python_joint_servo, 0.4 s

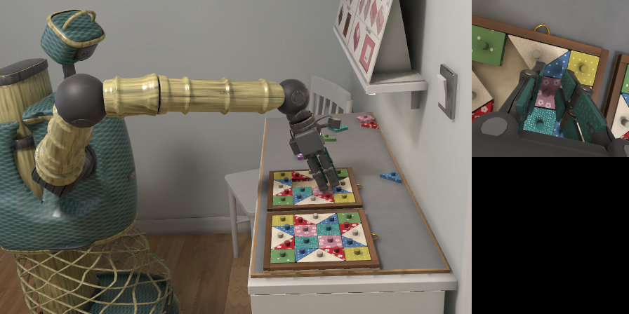R joints 141 40 38 89 -63 -62 30, 868 -337 54, 34 1 -94, 3 -100 0, 26. Torso joints 349. Base. Camera 904 -1588 629, -19 91 -37, 98 17 -9
arm.servo_j([2.455, 0.693, 0.664, 1.554, -1.095, -1.076, 0.521])
arm.gripper.move(0.026)
torso.move(0.349)
base.move(0.000, 0.000, 0.000)

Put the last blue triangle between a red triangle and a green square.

arm.servo_j([2.443, 0.660, 0.701, 1.497, -1.109, -1.031, 0.520])
torso.move(0.348)
